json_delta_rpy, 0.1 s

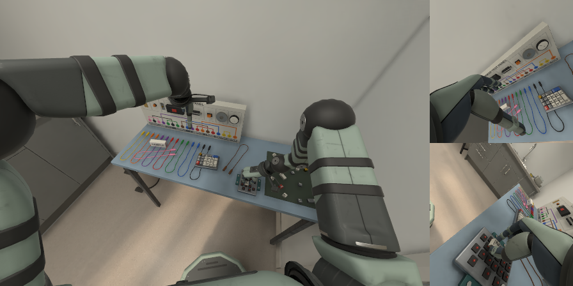R 441 -207 54, 0 1 -100, 41 91 1, 5, tips 13 26 105, 13 51 105, 6 37 57, -9 35 51. L 571 26 361, 0 0 -100, -100 0 0, 81, tips 13 10 103, 18 -89 104, 3 -89 105, -11 -90 102. Base. Camera 134 -11 685, 67 -9 -73, -13 -99 0

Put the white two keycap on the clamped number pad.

{"right": {"position": {"x": -0.1, "y": -0.3, "z": -4.9}, "grip": 0.00}}
